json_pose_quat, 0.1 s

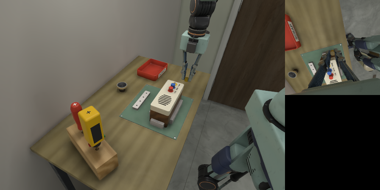R 278 -305 113, -1 1 -100, -97 26 1, 17. Camera 345 359 525, 15 -76 -64, -98 -21 2
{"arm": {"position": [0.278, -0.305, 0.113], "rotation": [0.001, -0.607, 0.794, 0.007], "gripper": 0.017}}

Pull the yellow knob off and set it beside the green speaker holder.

{"arm": {"position": [0.265, -0.316, 0.071], "rotation": [0.000, -0.608, 0.794, 0.004], "gripper": 0.000}}
